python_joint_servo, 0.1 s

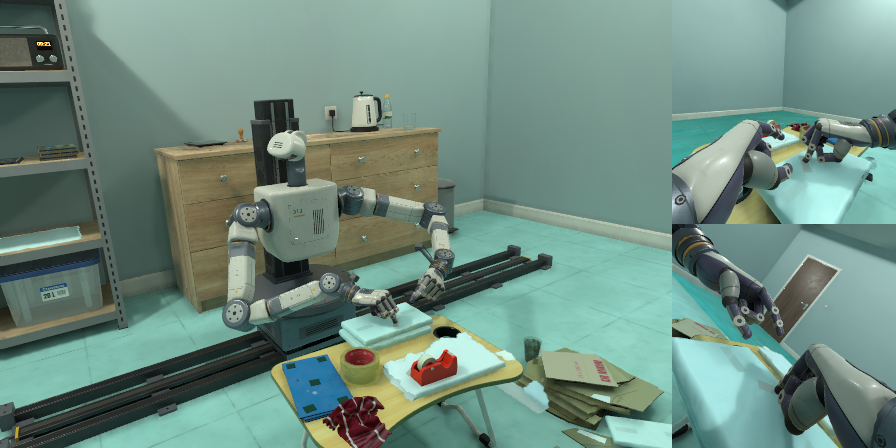R joints 31 21 -50 109 2 -45 35, 581 39 324, 51 32 -80, 68 42 60, 0, tips 21 44 80, 18 44 123, 6 44 74, -10 40 67, -22 39 60. L joints 60 61 -81 99 -10 21 120, 557 134 361, 0 -81 -59, -81 34 -47, 16, tips 13 -42 123, 21 -101 125, 6 -45 62, -10 -43 56, -22 -42 51. Torso joints 86. Base. Camera 1568 -718 978, -83 48 -27, 51 86 -5
right.servo_j([0.538, 0.360, -0.867, 1.910, 0.042, -0.787, 0.615])
right.gripper.move(0.000)
right.move_thumb(0.021, 0.044, 0.080)
right.move_index(0.018, 0.044, 0.123)
right.move_middle(0.006, 0.044, 0.074)
right.move_ring(-0.010, 0.040, 0.067)
right.move_little(-0.022, 0.039, 0.060)
left.servo_j([1.053, 1.070, -1.407, 1.732, -0.172, 0.370, 2.102])
left.gripper.move(0.016)
left.move_thumb(0.013, -0.042, 0.123)
left.move_index(0.021, -0.101, 0.125)
left.move_middle(0.006, -0.045, 0.062)
left.move_ring(-0.010, -0.043, 0.056)
left.move_little(-0.022, -0.042, 0.051)
torso.move(0.086)
base.move(0.000, 0.000, 0.000)

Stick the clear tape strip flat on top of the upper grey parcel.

right.servo_j([0.522, 0.358, -0.869, 1.894, 0.029, -0.767, 0.617])
right.move_index(0.017, 0.047, 0.125)
right.move_ring(-0.010, 0.040, 0.066)
right.move_little(-0.023, 0.039, 0.060)
left.servo_j([1.051, 1.068, -1.406, 1.729, -0.171, 0.371, 2.101])
left.gripper.move(0.015)
left.move_thumb(0.013, -0.043, 0.123)
left.move_index(0.021, -0.100, 0.125)
